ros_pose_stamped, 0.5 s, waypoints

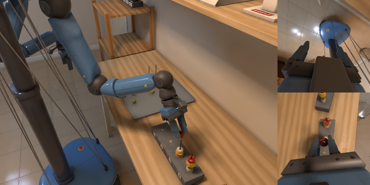R 295 -702 178, 0 -50 -87, -100 1 0, 29. L 180 221 132, 0 0 -100, 0 -100 0, 94. Base. Camera -166 -1077 816, 46 65 -60, 80 -60 -4
right_pose: {position: {x: 0.2949, y: -0.7020, z: 0.1778}, orientation: {x: 0.680, y: -0.687, z: 0.182, w: 0.181}}
right_gripper: {position: 0.0293}
left_pose: {position: {x: 0.1804, y: 0.2211, z: 0.1319}, orientation: {x: -1.000, y: 0.000, z: 0.000, w: 0.000}}
left_gripper: {position: 0.0940}
base: {forward: 0.0000, left: 0.0000, turn_left: 0.000}

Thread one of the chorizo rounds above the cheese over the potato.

right_pose: {position: {x: 0.2948, y: -0.7100, z: 0.1586}, orientation: {x: 0.680, y: -0.686, z: 0.184, w: 0.182}}
right_gripper: {position: 0.0278}
left_pose: {position: {x: 0.1801, y: 0.2221, z: 0.1317}, orientation: {x: -1.000, y: 0.000, z: 0.000, w: 0.000}}
